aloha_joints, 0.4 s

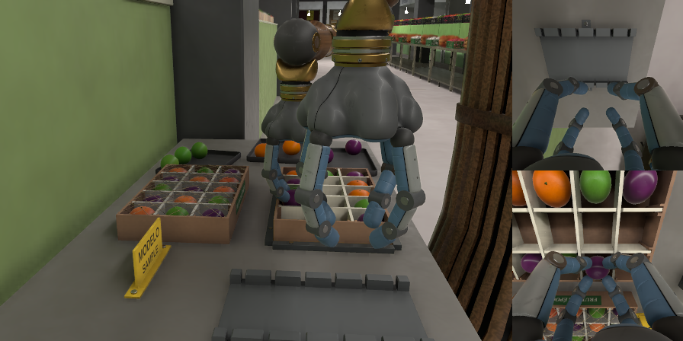R joints -23 22 -22 70 8 -90 20, 569 134 892, 0 0 -100, 92 39 0, 33, tips 0 -27 178, 26 -1 178, 0 26 178, -27 0 178. L joints 66 72 -116 82 74 -63 47, 640 504 980, 0 0 -100, -92 -40 0, 55, tips 0 37 179, 37 0 179, 0 -37 178, -37 0 179. Torso joints 638. Camera 891 965 1195, -27 -92 -28, -96 28 0
[1.146, 1.263, -2.019, 1.423, 1.296, -1.103, 0.825, 0.28, 0.000, 0.037, 0.179, 0.037, 0.000, 0.179, 0.000, -0.037, 0.178, -0.037, 0.000, 0.179, -0.404, 0.383, -0.376, 1.219, 0.136, -1.577, 0.350, 0.17, 0.000, -0.027, 0.178, 0.026, -0.001, 0.178, 0.000, 0.026, 0.178, -0.027, 0.000, 0.178, 0.638]

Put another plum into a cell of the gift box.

[1.146, 1.263, -2.019, 1.423, 1.296, -1.103, 0.825, 0.28, 0.000, 0.038, 0.179, 0.037, 0.000, 0.179, 0.000, -0.037, 0.178, -0.037, 0.000, 0.179, -0.405, 0.382, -0.376, 1.210, 0.136, -1.563, 0.349, 0.18, 0.000, -0.028, 0.178, 0.028, -0.001, 0.178, 0.000, 0.027, 0.178, -0.028, 0.000, 0.178, 0.638]
